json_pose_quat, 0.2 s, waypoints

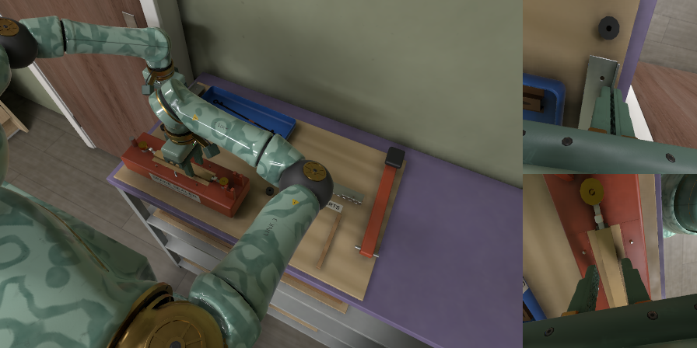R 412 6 96, -1 -1 -100, -100 0 1, 30. L 598 215 36, -1 0 -100, 3 100 0, 2. Base. Camera 101 -322 739, 48 23 -85, 44 -90 1
{"right": {"position": [0.412, 0.006, 0.096], "rotation": [0.006, 0.707, -0.707, 0.002], "gripper": 0.030}, "left": {"position": [0.598, 0.215, 0.036], "rotation": [0.005, -0.014, -1.000, -0.001], "gripper": 0.002}, "base": [0.000, 0.000, 0.000]}

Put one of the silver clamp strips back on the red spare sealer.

{"right": {"position": [0.425, -0.025, 0.131], "rotation": [0.005, 0.821, -0.571, 0.003], "gripper": 0.014}, "left": {"position": [0.573, 0.191, 0.088], "rotation": [0.003, -0.152, -0.988, 0.000], "gripper": 0.000}}
